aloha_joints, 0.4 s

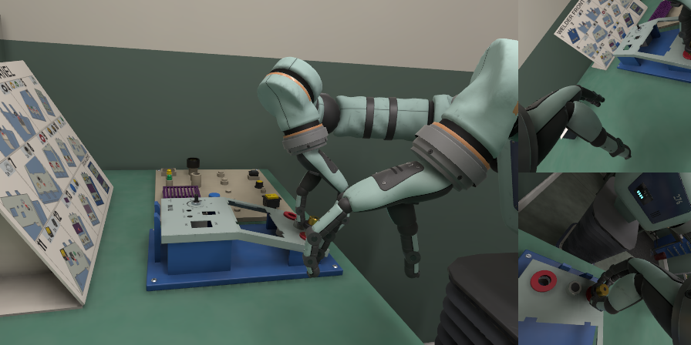R joints 95 47 -55 97 153 -121 -47, 493 -67 56, 25 3 -97, -91 34 -22, 23, tips 14 22 104, 20 57 105, 6 57 105. L joints 120 76 -83 132 97 -87 105, 503 133 103, 0 0 -100, -99 15 0, 81, tips 13 10 103, 17 -88 105, 3 -88 105. Torso joints 103. Base. Camera 661 447 294, -15 -94 -29, -99 13 7
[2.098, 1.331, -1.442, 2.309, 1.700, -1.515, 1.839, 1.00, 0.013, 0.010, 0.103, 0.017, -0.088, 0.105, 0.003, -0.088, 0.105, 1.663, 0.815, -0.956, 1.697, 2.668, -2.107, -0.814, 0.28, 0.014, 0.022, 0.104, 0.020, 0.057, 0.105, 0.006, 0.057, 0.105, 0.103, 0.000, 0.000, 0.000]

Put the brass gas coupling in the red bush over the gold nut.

[2.099, 1.330, -1.442, 2.309, 1.701, -1.516, 1.840, 1.00, 0.013, 0.010, 0.103, 0.017, -0.088, 0.105, 0.003, -0.088, 0.105, 1.645, 0.807, -0.956, 1.689, 2.646, -2.103, -0.829, 0.10, 0.015, 0.039, 0.099, 0.019, 0.049, 0.103, 0.005, 0.049, 0.102, 0.103, 0.000, 0.000, 0.000]
